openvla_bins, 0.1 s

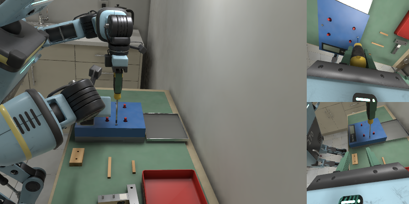R -178 25 729, -16 13 98, 99 1 16, 48. L -126 -53 901, -10 90 43, 23 44 -87, 33. Base. Camera 1393, 9 -90 -43

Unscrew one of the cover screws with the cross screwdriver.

128 128 128 128 128 128 112 128 128 128 124 167 146 1 128 128 128
